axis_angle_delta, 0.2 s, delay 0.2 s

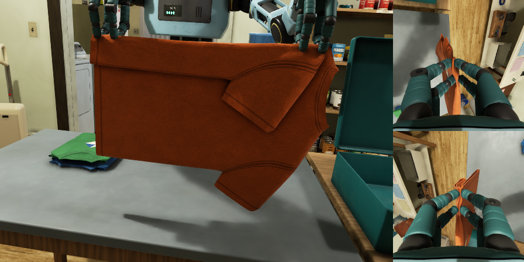R 641 -61 412, 37 0 -93, -93 0 -37, 1, tips 18 -5 131, 19 12 131, -19 9 131, -19 -8 132. L 644 347 414, 38 0 -93, 93 0 38, 0, tips 18 -1 130, 19 -18 130, -19 -10 132, -19 6 132. Base. Camera 1241 210 413, -95 -12 -30, -14 99 6

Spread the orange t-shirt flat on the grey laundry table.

right position: -2.8 -0.1 -2.5; rotation: -0.21 -0.44 -0.87 0.1; gripper: 0.0; thumb: 0.0 3.0 -2.1; index: 0.0 -4.3 -3.3; middle: 0.0 -4.2 -3.5; ring: 0.0 4.2 -3.6
left position: -2.9 0.0 -2.5; gripper: 0.0; thumb: 0.0 -2.7 -2.1; index: 0.0 4.0 -2.6; middle: 0.0 4.4 -3.5; ring: 0.0 -4.1 -3.6
base: 0.0 0.0 0.0
